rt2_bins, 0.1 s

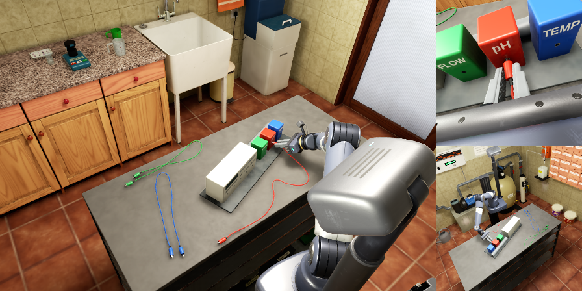R 663 -247 907, 73 41 -55, 49 -87 -1, 14. Base. Camera -198 501 1929, 65 -32 -69, -43 -90 2

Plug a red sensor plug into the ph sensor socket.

0 130 129 128 128 128 128 255 128 128 128
